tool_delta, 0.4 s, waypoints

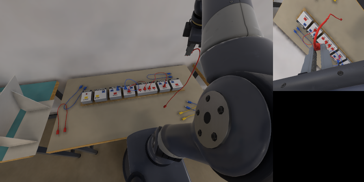R 228 252 399, 14 96 22, -29 25 -92, 12. Base. Head -10 54. Camera 770, 0 81 59, 100 0 0

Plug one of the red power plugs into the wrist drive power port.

R470515572494508486488 B500500500 E501500
